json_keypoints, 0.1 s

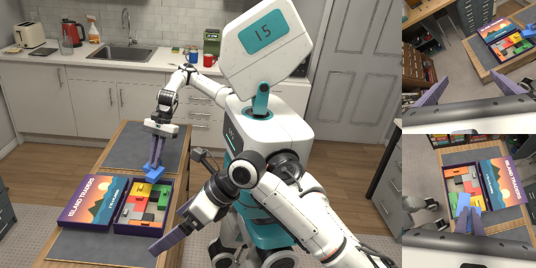R 396 -147 151, 24 31 -92, 80 -60 0, 11. L 386 313 301, 54 -23 -81, -55 -83 -13, 128. Base. Camera 441 796 854, -20 -83 -51, -98 20 5
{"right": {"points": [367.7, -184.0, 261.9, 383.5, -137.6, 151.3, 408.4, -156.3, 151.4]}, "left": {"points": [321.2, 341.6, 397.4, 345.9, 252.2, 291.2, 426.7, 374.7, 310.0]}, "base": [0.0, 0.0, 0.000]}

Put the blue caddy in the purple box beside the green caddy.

{"right": {"points": [376.0, -135.1, 260.2, 389.6, -89.5, 149.6, 407.3, -99.1, 149.6]}, "left": {"points": [321.1, 341.7, 397.7, 345.8, 252.2, 291.7, 426.7, 374.7, 310.4]}}
